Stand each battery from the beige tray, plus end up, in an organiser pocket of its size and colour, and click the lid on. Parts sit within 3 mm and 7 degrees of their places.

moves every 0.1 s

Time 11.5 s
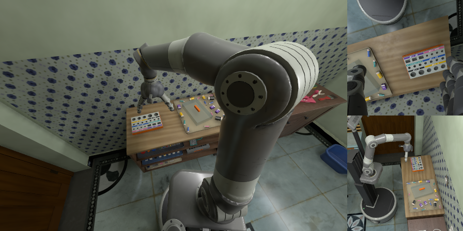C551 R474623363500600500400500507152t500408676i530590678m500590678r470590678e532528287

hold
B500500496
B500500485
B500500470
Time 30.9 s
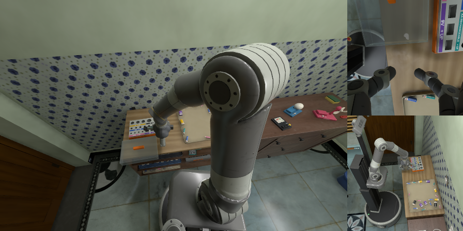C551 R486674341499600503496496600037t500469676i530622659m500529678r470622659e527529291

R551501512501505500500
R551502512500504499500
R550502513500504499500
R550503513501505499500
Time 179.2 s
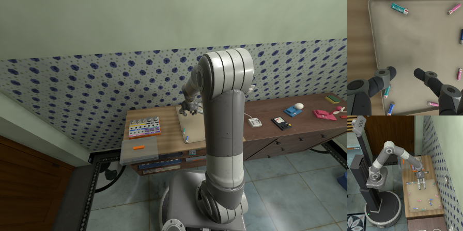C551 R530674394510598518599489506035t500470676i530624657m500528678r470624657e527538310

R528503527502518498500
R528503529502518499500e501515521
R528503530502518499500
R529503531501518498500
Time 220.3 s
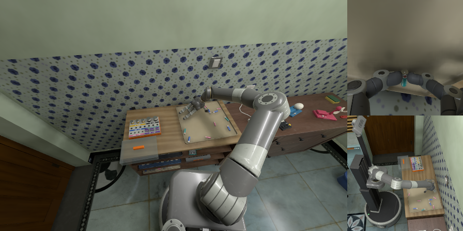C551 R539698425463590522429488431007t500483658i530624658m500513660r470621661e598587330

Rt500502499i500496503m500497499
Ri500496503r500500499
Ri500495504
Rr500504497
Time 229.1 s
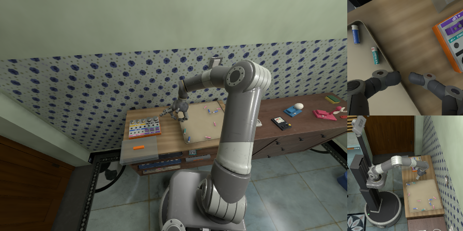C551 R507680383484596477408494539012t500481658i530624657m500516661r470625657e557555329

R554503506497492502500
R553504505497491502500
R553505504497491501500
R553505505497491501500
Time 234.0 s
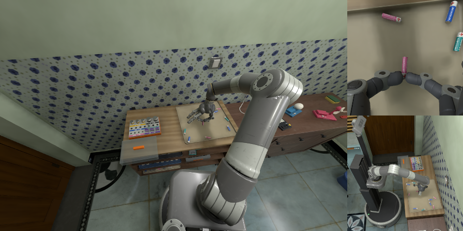C551 R555687385490598481401490504003t500484658i530613666m500511660r470613666e579558323

R450487490511504499500e479472481
R449487491511505498500e474474483
R450488491511505498500
R450489490512504499500
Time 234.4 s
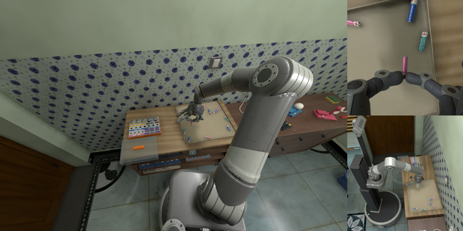C551 R535682382492600497401492509003t500484658i530613666m500511660r470613666e567545315

R450490490512504498500
R449491490511504498500
R450492491511504498500e462486488
R452493491511504498500e468490490
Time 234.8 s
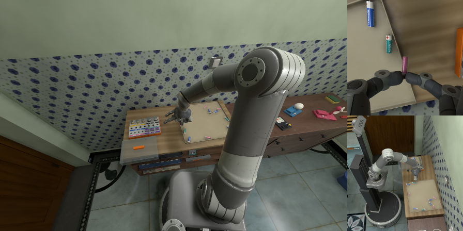C551 R511677378496599517401494514003t500484658i530613666m500511660r470613666e550537309

R452494491511504497500e471494494
R451495491511505497500e472498498
R451496491511505497500e473502502
R452497491510504497500e470504503
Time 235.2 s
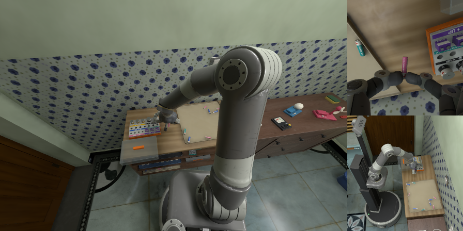C551 R489675374503595533402496520003t500484658i530613666m500511660r470613666e538536308

R452498491511504497500e464505503
R451499491511504497500
R449499491511504496500
R449499491511504496500
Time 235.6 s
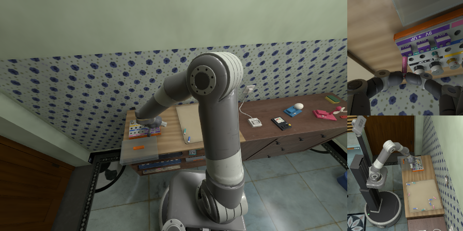C551 R467674370510588547403498525003t500484658i530613666m500511660r470613666e521540310

R449500490512503496500
R449500490512503495500
R449501490511504495500
R451502491511504496500
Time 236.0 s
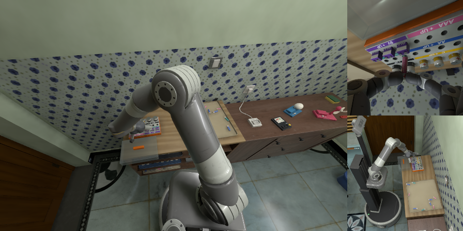C551 R448674367518579559405499530003t500484658i530613666m500511660r470613666e499549310

R463507493509502497500
R481513496505501498500
R494513500
R499507501
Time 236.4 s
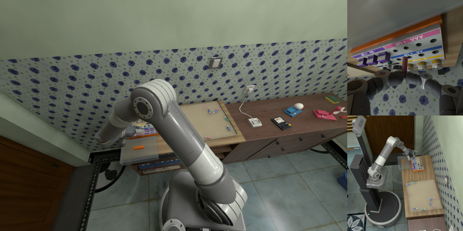C551 R434678365523572566406500533003t500484658i530613666m500511660r470613666e486558309

hold
hold
hold
hold
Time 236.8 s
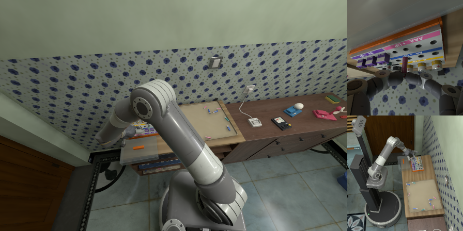C551 R434679365523572566406500533003t500484658i530613666m500511660r470613666e486558309

hold
R501500499
hold
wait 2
R500503500
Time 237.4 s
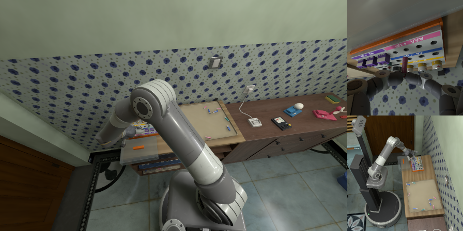C551 R434679365523572566406500533003t500484658i530613666m500511660r470613666e486558309

R499507501500500499500r500501500
R499509501i500501499r500501499
R499508500i500502499m500499500r500502499
R500506500
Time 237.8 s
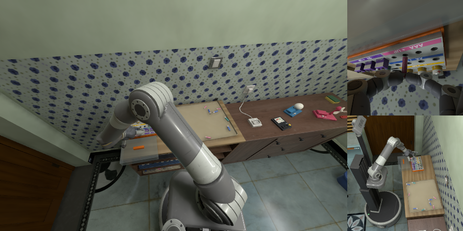C551 R434682365524572566406501533003t500484658i530614665m500511660r470614665e484560310

R500504500i500502499r500502499
R500502501502500499500i500501499r500501499
R500501501505500498500m500498499
R500502499506500498500i500501499
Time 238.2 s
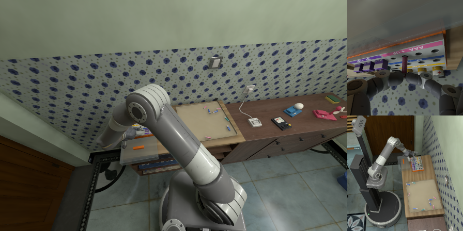C551 R434683365525569568406501533003t500485658i530616664m500511661r470616664e482562309

R500503497505500498500r500501499
R500502497497500501500e505500505
R499500497489500504500e519493514
R500498498485500505500
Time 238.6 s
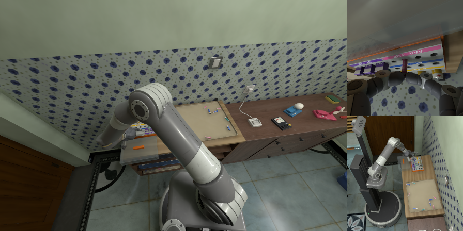C551 R434684364524572566406501533003t500485658i530617663m500511661r470617663e484562311

R499499497485500505500
R499500497485500506500
R499500497485500506500
R500499498484500506500
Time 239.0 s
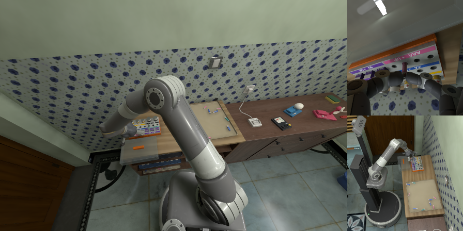C551 R433685362517588545405501533003t500485658i530617663m500511661r470617663e493559317

R500500499484501505500
R500502501486501505500
R501504501487500505500
R501504501487500505500
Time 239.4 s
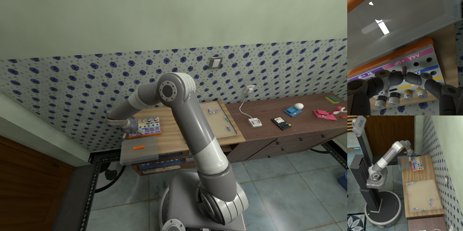C551 R433686361510596526406501533003t500485658i530617663m500511661r470617663e502560325

R501504502487500505500
R500503502492500503500
hold
R500500498
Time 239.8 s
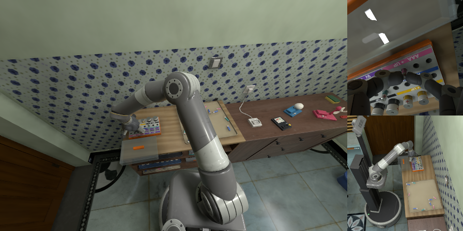C551 R433687362507598517405501533003t500485658i530617663m500511661r470617663e507563330

hold
Rt500501499m500499499
Rt500501500
Rt500499500m500501500
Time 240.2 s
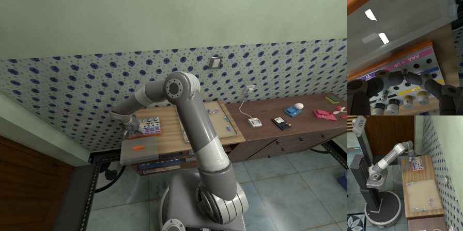C551 R433687362507598517405501533003t500485658i530617663m500511661r470617663e507563330

Rt500497500m500502500
Rt500496500m500504500
Rt500497500i500504497m500506500r500504497
Ri500506495m500504500r500505496
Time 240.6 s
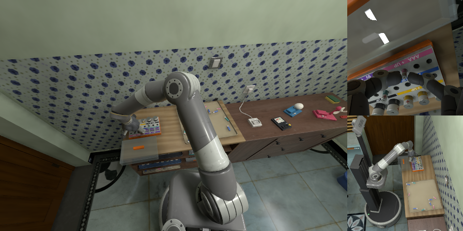C551 R433687362507598517405501533010t500482658i530618663m500515661r470618662e507563330

Ri500506495r500506495
R500498500
R502489500i500503498
R507480499r500502499e513489497
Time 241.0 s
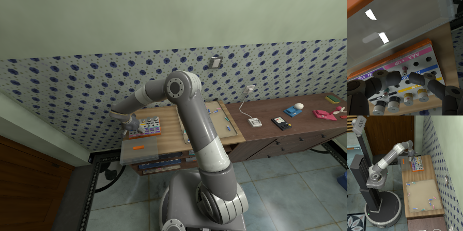C551 R433684361507598517405501533012t500481658i530624657m500517661r470624658e508562329

R525481498499500501500e527483496
R543489498498499502500t500499500m500501499
R553495497497499503500
R554498495497499503500
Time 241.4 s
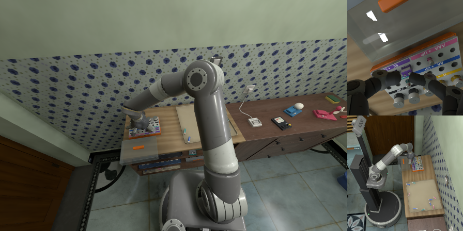C551 R452679360503599514405498531014t500480658i530625657m500517660r470625657e523553326

R554500495497499502500
R554501496498499502500
R554502496498499502500e540487489
R554503496497499502500
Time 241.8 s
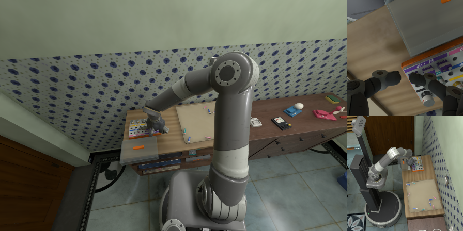C551 R476680358499599512405495529014t500480658i530625657m500518660r470625657e541545320

R555505496497499502500
R554506496497499502500
R553506496497499502500
R553507496497498502500
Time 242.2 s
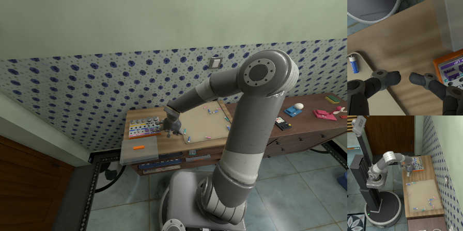C551 R499683356495600507404493528014t500480658i530625657m500518660r470625657e557541314

R553507496498498502500e538500485
R553508496498499502500
R552508496497499502500
R548509496497499502500
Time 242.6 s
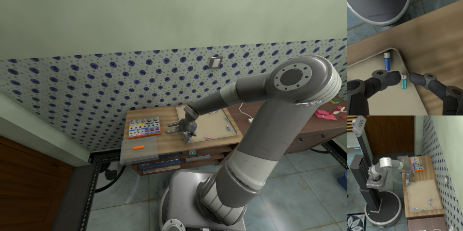C551 R522686354490599504404490525014t500480658i530625657m500518660r470625657e573542307

R534511497
R519513499
R506509500
R501503500500500500500
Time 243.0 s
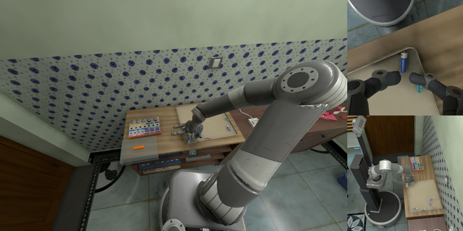C551 R530690354490599503404489525014t500480658i530625657m500518660r470625657e580545306

hold
hold
R498507500
R498514501
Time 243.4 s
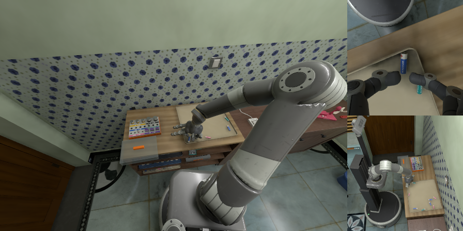C551 R529692354489599503404489525014t500480658i530625657m500518660r470625657e580545307

R499514501
R500511500
R500508499
R500507500
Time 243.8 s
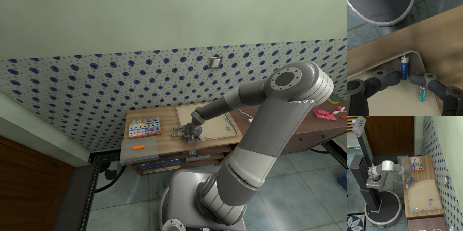C551 R529697354489599503404489525014t500480658i530625657m500518660r470625657e579548312

hold
hold
hold
Rt500505500m500495500
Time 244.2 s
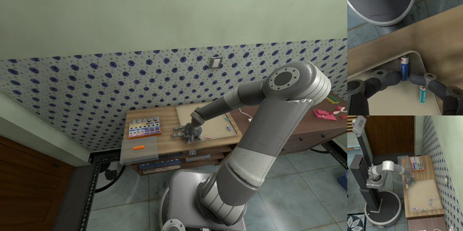C551 R529698354489599503404489525014t500480658i530625657m500517660r470625657e578548313

hold
Rt500505500
Rt500504500m500495500
Rt500500499i500499501m500498499r500499501
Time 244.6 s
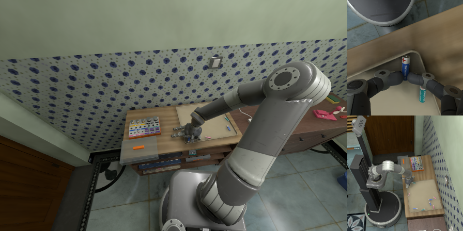C551 R529697354489599503404489525006t500484659i530625657m500514661r470625657e578548313

R500501500t500499499i500498502r500497503
Ri500497502r500496503
Ri500497502r500497502
Ri500498502r500498501
